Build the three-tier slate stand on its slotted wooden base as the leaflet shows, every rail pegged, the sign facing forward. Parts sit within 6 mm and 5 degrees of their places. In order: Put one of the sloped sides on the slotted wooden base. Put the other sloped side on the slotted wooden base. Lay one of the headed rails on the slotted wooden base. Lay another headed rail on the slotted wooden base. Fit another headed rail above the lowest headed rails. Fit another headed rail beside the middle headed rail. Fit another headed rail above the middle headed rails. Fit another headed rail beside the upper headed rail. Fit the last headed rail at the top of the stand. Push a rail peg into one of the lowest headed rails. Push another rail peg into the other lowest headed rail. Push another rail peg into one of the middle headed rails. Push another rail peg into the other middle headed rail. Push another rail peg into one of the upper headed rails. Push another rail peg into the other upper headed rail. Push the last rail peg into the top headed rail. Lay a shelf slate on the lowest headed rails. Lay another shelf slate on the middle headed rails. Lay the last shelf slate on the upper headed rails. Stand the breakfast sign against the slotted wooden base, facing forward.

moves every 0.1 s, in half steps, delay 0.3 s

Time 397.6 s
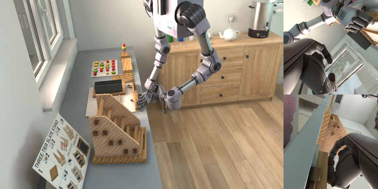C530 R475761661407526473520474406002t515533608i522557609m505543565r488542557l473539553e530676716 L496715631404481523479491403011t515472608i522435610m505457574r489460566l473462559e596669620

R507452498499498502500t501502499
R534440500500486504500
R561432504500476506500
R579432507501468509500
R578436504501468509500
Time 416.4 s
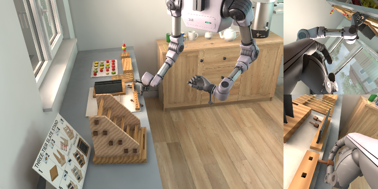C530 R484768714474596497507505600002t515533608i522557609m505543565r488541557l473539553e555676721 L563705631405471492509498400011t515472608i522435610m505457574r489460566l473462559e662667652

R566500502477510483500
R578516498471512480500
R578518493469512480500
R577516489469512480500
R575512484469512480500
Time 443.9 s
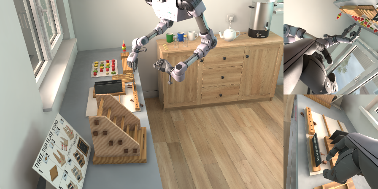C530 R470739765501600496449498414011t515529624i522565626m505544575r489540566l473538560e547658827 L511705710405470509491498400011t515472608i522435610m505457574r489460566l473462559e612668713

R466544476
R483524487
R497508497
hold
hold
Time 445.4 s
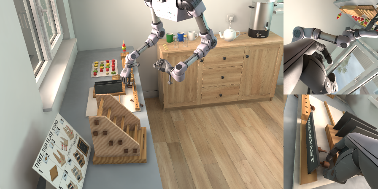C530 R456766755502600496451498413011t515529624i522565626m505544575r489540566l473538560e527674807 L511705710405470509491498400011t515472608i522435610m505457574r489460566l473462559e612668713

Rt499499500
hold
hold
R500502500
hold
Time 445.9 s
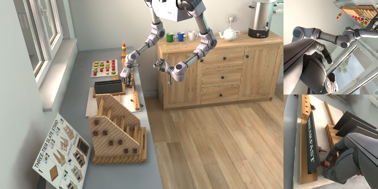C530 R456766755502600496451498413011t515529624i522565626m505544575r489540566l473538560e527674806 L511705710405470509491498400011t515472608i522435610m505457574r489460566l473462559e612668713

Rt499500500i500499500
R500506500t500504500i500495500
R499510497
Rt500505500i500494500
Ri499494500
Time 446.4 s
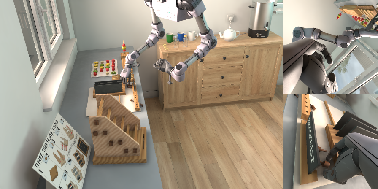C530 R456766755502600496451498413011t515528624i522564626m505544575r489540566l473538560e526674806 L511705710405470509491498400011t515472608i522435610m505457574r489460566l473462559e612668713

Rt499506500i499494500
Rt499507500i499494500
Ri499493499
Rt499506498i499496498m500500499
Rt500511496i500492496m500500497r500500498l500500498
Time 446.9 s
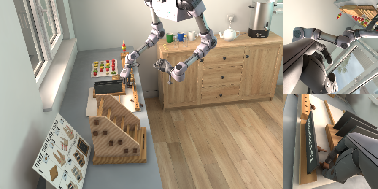C530 R456766755502600497451499413006t516529625i521556626m505544575r489540566l473538560e526674806 L511705710405470509491498400011t515472608i522435610m505457574r489460566l473462559e612668713

Rt500513496i499491496r500500497
Rm500500497l500500497
Rm500500497r500500497
Rm500500497r500500497l500500498
Rm500500497l500500498
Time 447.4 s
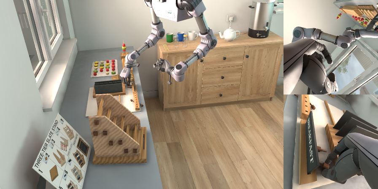C530 R456766755502600497451499413005t516528625i521553625m505544572r489540564l473538558e526674806 L511705710405470509491498400011t515472608i522435610m505457574r489460566l473462559e612668713

R501502498m500500497r500500497l500500498
R501494498
R501484498m500500497r500501497l500501498
R502476501
R502470501t503510498m500500497r500501498l500501498
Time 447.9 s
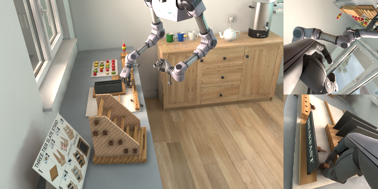C530 R456766754502600497451499413004t515530625i521554626m505544567r489540560l473538555e526674806 L511705710405470509491498400011t515472608i522435610m505457574r489460566l473462559e612668713

R501464503
R502446507500498500500
R506426513500496500500m500501499r500501499l500501498
R510412519498494499500
R511406521498492499500
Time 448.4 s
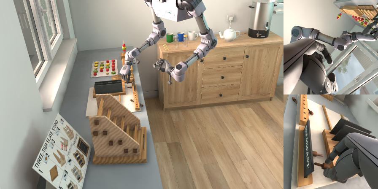C530 R456758755502600496452498413003t514530625i521554626m505544564r488542557l473539552e529673809 L511704710405470509491498400011t515472608i522435610m505457574r489460566l473462559e612668713

R510408523500490500500
R512410524500492500500t504510497
R510426519500492500500
R508446514
R502472505
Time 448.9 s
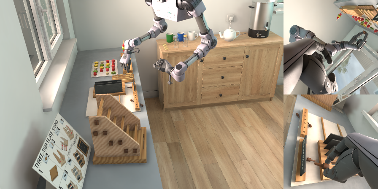C530 R459735760501600496457497410004t514530625i521554626m505545563r488543556l472540551e533666823 L511704710405470509491498400011t515472608i522435610m505457574r489460566l473462559e612668713

R501490503
hold
hold
hold
B503499505
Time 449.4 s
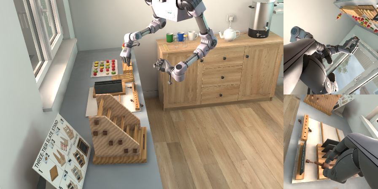C530 R460725762501600496460497408004t515530624i521554626m505545563r488543556l472540551e531660833 L511705710405470509491498400011t515472608i522435610m505457574r489460566l473462559e612668713

B508497515
R498500499500498500500 B514495527
B521493540
B527490551
B532488561
B536488568
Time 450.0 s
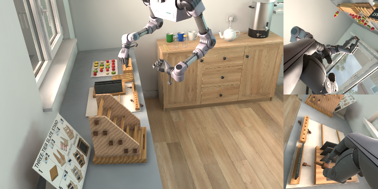C530 R455725756502600497465497406004t515530624i521554626m505545563r488543556l472540551e525660832 L509705707405470504497498400011t515472608i522435610m505457574r489460566l473462559e610668715

B539487573
B541487577
B542486580
B541486577
B540487574
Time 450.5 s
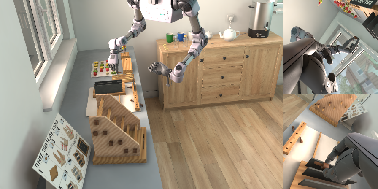C530 R437725726503600497489498401004t515530624i521554626m505545563r488543556l472540551e489660817 L501705691406470481520498402011t515472608i522435610m505457574r489460566l473462559e598668722

B538488571
B534489565
B529490555
B524491546
Rt504510498i499490496 B518493534
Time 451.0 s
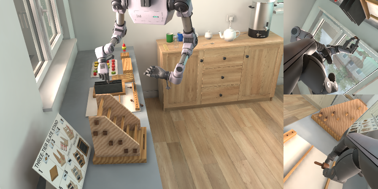C530 R425725687503600498517497401004t515530624i521554626m505545563r488543556l472540551e449660788 L496704671415470456546498411011t515472608i522435610m505457574r489460566l473462559e581668728

B511495522
B504498509
hold
hold
hold
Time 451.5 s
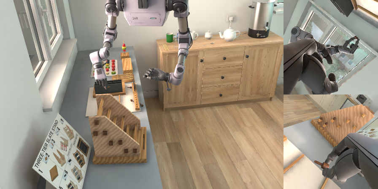C530 R423725668504600498530497405005t517530625i521554626m505545563r488543556l472540551e431660768 L496704661422470445558498419011t515472608i522435610m505457574r489460566l473462559e571668729

hold
R498520506500498500500
R496544511500496500500t501511498
R494568517500494500500
R491586522500492500500
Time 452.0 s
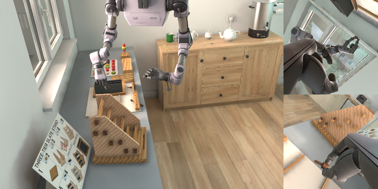C530 R424725668504600498530497405005t517530625i521554626m505545563r488543556l472540551e431660768 L496705662422470445558498419011t515472608i522435610m505457574r489460566l473462559e571668729

R491594524500492500500
R491590524500492500500
R493572519500494500500
R495550513500496500500
R498524506
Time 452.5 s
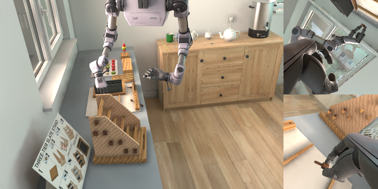C530 R422743673504600499535497406004t516530625i521554626m505545563r488543556l472540551e432662765 L496705662422470445558498419011t515472608i522435610m505457574r489460566l473462559e571668729

hold
hold
hold
R500520500
R502540501
R503548499
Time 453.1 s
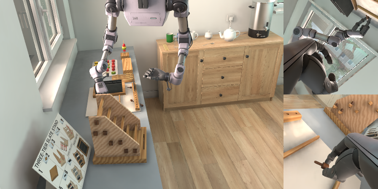C530 R421755676504600499538497408004t516530625i521554626m505545563r488543556l472540551e432665762 L496705662422470445558498419011t515472608i522435610m505457574r489460566l473462559e571668729

R500546500
R498536499
R500524500
hold
R502508501t499512496i499491496
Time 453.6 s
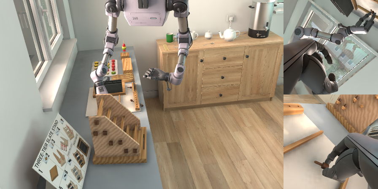C530 R421764676504600499538497408004t516530625i521554626m505545563r488543556l472540551e434668757 L496705662422470445558498419011t515472608i522435610m505457574r489460566l473462559e571668729

hold
hold
hold
Rt500508498i499493497
Rt500503499i500497499
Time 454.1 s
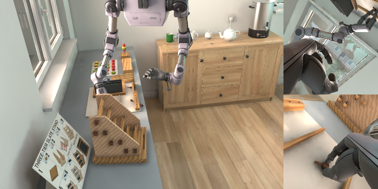C530 R421766676504600499538498408004t516530625i521554626m505545563r488543556l472540551e434669755 L496705662422470445558498419011t515472608i522435610m505457574r489460566l473462559e571668729

Rt500499500i500501500
hold
Rt500499500
Ri500501500
Rt499497500i500502500
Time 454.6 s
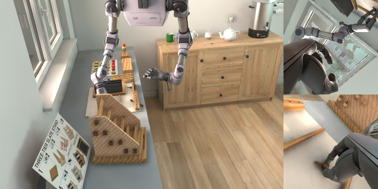C530 R421766676504600500538498408005t516529624i521555626m505545563r488543556l472540551e434669755 L496705662422470445558498419011t515472608i522435610m505457574r489460566l473462559e571668729

Rt499494500i501508499m500499503r500499502l500499502
Rt499493500i501510499m500500506r500499505l500499504
Ri501508500m500500506r500499505l500499505
Rt498494501i500503500m500500506r500499506l500499505
Rt498494502i500499501m500499505r500499505l500499504
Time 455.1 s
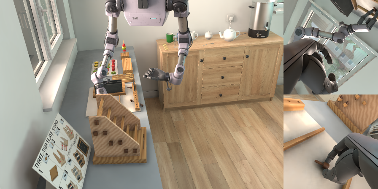C530 R421766675504600499538498408007t516529624i521557626m505545563r488543556l472540551e434669755 L496705662422470445558498419011t515472608i522435610m505457574r489460566l473462559e571668729

Rm500499504r500499504l500499503
Rm500500503l500499502
R500504506t497493501
R500492506t497493501r500500501l500500501
R499476504
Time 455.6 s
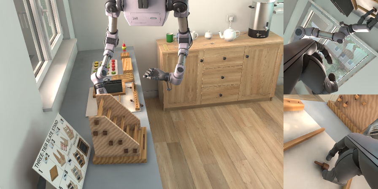C530 R421766675504600499538498408013t516526624i522565626m505543573r489540565l473538558e434669755 L496704661422470445558498419011t515472608i522435610m505457574r489460566l473462559e571668729

R498466499t500499500
R500468500t501505500
R502480501t502507500
R500492500
Rt501504500
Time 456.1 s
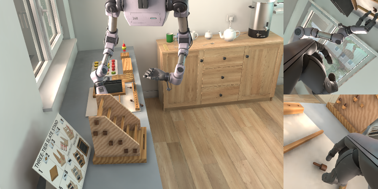C530 R421763676504600499538498408019t513520625i522565626m505544574r489540566l473537559e434667758 L496705662422470445558498419011t515472608i522435610m505457574r489460566l473462559e571668729

hold
hold
Rt500497500i501505501
Rt500485502i502518503
Rt500471501i503531501
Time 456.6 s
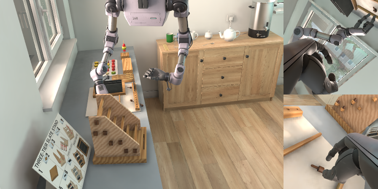C530 R421759676504600499538497408011t515528625i522565626m505544574r489540566l473538559e433666759 L496704662422470445558498419011t515472608i522435610m505457574r489460566l473462559e571668729

Rt500466498i503533497
Rt500474496i502522496
hold
hold
hold
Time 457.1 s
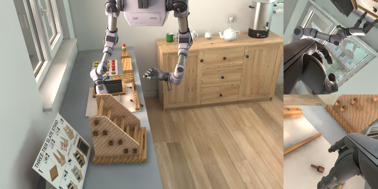C530 R421759676504600499538497408058t515497626i525598627m505544574r489540566l473538559e433666759 L496704662422470445558498419011t515472608i522435610m505457574r489460566l473462559e571668729

hold
R496496500507502494500t500504501i500499500
R490490498511504487500t500509501i500496501
R485486494515504482500t500511501i499493501
R487486495517504479500t500512500i499491501
R487488495516504480500t500511495i499490500
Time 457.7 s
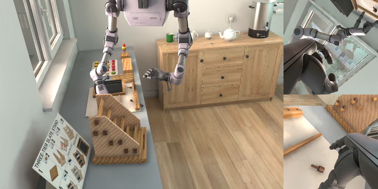C530 R421759676506600501538498407070t515489623i526604625m505544574r489540566l473538559e433666759 L496705662422470445558498419011t515472608i522435610m505457574r489460566l473462559e571668729

R489490496512504485500t500511490i499490496
R494494498505504491500t500510486i499490492
Rt500510488i499491488
Rt500510493i499491487
Rt500511497i499491491
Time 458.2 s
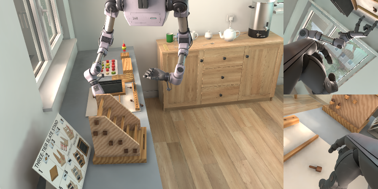C530 R418756675521597513534505406044t515508620i524590625m505544574r489540566l473538559e424666754 L496705661422470445558498419011t515472608i522435610m505457574r489460566l473462559e571668729

Rt500507499i499490496
Rt500504500i499490499
Ri499495500
Ri499495500
hold
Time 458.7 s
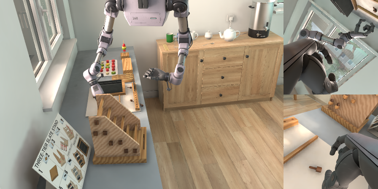C530 R418756675523596513533505406022t515522608i523575610m505544574r489540566l473538559e423666754 L496705662422470445558498419011t515472608i522435610m505457574r489460566l473462559e571668729

R504510501502502501500t500501500i500497500
R509532505502508501500t500503500
R512550509500512500500t500503500
R514556509500510500500t500501499i500497499m500500499r500500499l500500499
R510550506500506500500t500499500i500499500m500499500r500499500l500500501
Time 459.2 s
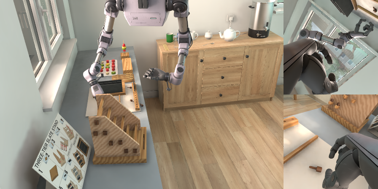C530 R418756675523596514533506406015t515525609i523565610m505544574r489540566l473538559e424667754 L496705662422470445558498419011t515472608i522435610m505457574r489460566l473462559e571668729

R510536502t500499500m500499500r500499500l500500501
R506522500t500501500i500501500m500500501r500500501l500500501
Ri500501500
Rl500500499
hold
